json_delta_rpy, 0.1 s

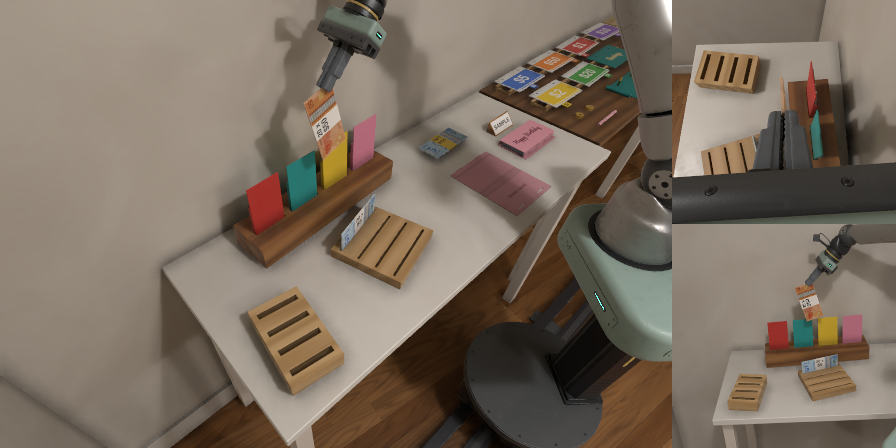R 641 -169 375, 49 47 -74, 70 -72 0, 2. Base. Camera 635 512 726, -1 -69 -73, -100 2 -1

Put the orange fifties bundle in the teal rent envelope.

{"arm": {"grip": 0.00}}
